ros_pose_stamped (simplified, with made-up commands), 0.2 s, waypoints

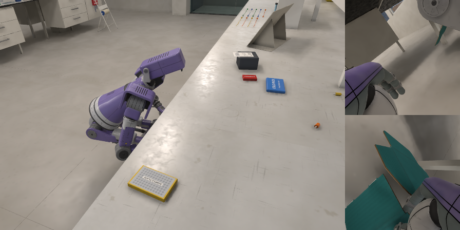R 309 -278 302, -57 -39 -72, 81 -42 -41, 0, tips 16 41 123, 21 52 125, 3 52 125, -12 52 121. L 247 333 292, 26 -23 -94, -72 61 -34, 67, tips 16 -6 125, 21 -87 125, 4 -88 126, -12 -88 122. Base. Camera 507 -1351 1479, -10 83 -55, 99 10 -2
right_pose: {position: {x: 0.3087, y: -0.2778, z: 0.3019}, orientation: {x: -0.756, y: -0.538, z: 0.372, w: 0.009}}
right_gripper: {position: 0.0000}
right_thumb: {thumb_x: 0.0159, thumb_y: 0.0408, thumb_z: 0.1232}
right_index: {index_x: 0.0207, index_y: 0.0524, index_z: 0.1252}
right_middle: {middle_x: 0.0034, middle_y: 0.0518, middle_z: 0.1253}
right_ring: {ring_x: -0.0121, ring_y: 0.0521, ring_z: 0.1212}
left_pose: {position: {x: 0.2470, y: 0.3329, z: 0.2923}, orientation: {x: -0.413, y: 0.894, z: -0.159, w: 0.069}}
left_gripper: {position: 0.0666}
left_thumb: {thumb_x: 0.0155, thumb_y: -0.0060, thumb_z: 0.1249}
left_index: {index_x: 0.0210, index_y: -0.0873, index_z: 0.1254}
left_middle: {middle_x: 0.0044, middle_y: -0.0879, middle_z: 0.1259}
left_ring: {ring_x: -0.0124, ring_y: -0.0881, ring_z: 0.1216}
base: {forward: 0.0000, left: 0.0000, turn_left: 0.000}

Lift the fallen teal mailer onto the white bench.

right_pose: {position: {x: 0.3031, y: -0.2824, z: 0.3059}, orientation: {x: -0.777, y: -0.544, z: 0.315, w: 0.024}}
right_gripper: {position: 0.0009}
right_thumb: {thumb_x: 0.0212, thumb_y: 0.0777, thumb_z: 0.1012}
right_index: {index_x: 0.0190, index_y: 0.0288, index_z: 0.1122}
right_middle: {middle_x: 0.0050, middle_y: 0.0387, middle_z: 0.1181}
right_ring: {ring_x: -0.0117, ring_y: 0.0458, ring_z: 0.1187}
left_pose: {position: {x: 0.2470, y: 0.3330, z: 0.2932}, orientation: {x: -0.412, y: 0.894, z: -0.160, w: 0.069}}
left_gripper: {position: 0.0665}
left_thumb: {thumb_x: 0.0154, thumb_y: -0.0060, thumb_z: 0.1249}
left_index: {index_x: 0.0214, index_y: -0.0879, index_z: 0.1252}
left_middle: {middle_x: 0.0044, middle_y: -0.0881, middle_z: 0.1259}
left_ring: {ring_x: -0.0124, ring_y: -0.0882, ring_z: 0.1216}
base: {forward: -0.0004, left: -0.0002, turn_left: 0.000}
